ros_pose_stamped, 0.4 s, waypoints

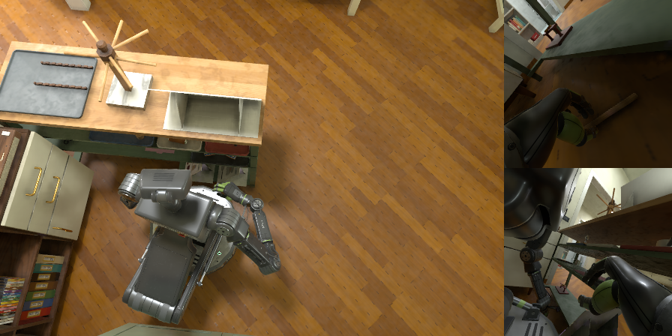R 200 -80 483, -7 82 -57, 29 56 77, 24, tips 15 27 125, 24 67 126, 7 66 125, -10 40 66, -21 39 60. L 216 426 27, 0 0 -100, -34 -94 0, 22, tips 15 -29 125, 24 -65 126, 6 -65 125, -10 -40 66, -21 -39 59. Base. Camera -129 -365 2169, 29 9 -95, 35 -94 2
right_pose: {position: {x: 0.2004, y: -0.0802, z: 0.4827}, orientation: {x: -0.116, y: -0.879, z: -0.452, w: 0.098}}
right_gripper: {position: 0.0242}
right_thumb: {thumb_x: 0.0148, thumb_y: 0.0273, thumb_z: 0.1245}
right_index: {index_x: 0.0236, index_y: 0.0668, index_z: 0.1258}
right_middle: {middle_x: 0.0066, middle_y: 0.0663, middle_z: 0.1251}
right_ring: {ring_x: -0.0099, ring_y: 0.0403, ring_z: 0.0662}
right_little: {little_x: -0.0215, little_y: 0.0388, little_z: 0.0600}
left_pose: {position: {x: 0.2164, y: 0.4260, z: 0.0265}, orientation: {x: -0.985, y: 0.173, z: 0.002, w: 0.002}}
left_gripper: {position: 0.0216}
left_thumb: {thumb_x: 0.0152, thumb_y: -0.0285, thumb_z: 0.1246}
left_index: {index_x: 0.0239, index_y: -0.0648, index_z: 0.1256}
left_middle: {middle_x: 0.0060, middle_y: -0.0654, middle_z: 0.1254}
left_ring: {ring_x: -0.0098, ring_y: -0.0400, ring_z: 0.0660}
left_little: {little_x: -0.0212, little_y: -0.0391, little_z: 0.0594}
base: {forward: 0.0000, left: 0.0000, turn_left: 0.000}

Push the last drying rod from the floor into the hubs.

right_pose: {position: {x: 0.2004, y: -0.0804, z: 0.4826}, orientation: {x: -0.117, y: -0.879, z: -0.452, w: 0.098}}
left_pose: {position: {x: 0.2165, y: 0.4256, z: 0.0206}, orientation: {x: -0.985, y: 0.173, z: 0.002, w: 0.002}}
left_gripper: {position: 0.0217}
left_thumb: {thumb_x: 0.0151, thumb_y: -0.0287, thumb_z: 0.1245}
left_middle: {middle_x: 0.0068, middle_y: -0.0658, middle_z: 0.1255}
left_ring: {ring_x: -0.0100, ring_y: -0.0399, ring_z: 0.0667}
left_little: {little_x: -0.0206, little_y: -0.0389, little_z: 0.0594}
base: {forward: 0.0001, left: 0.0002, turn_left: 0.000}
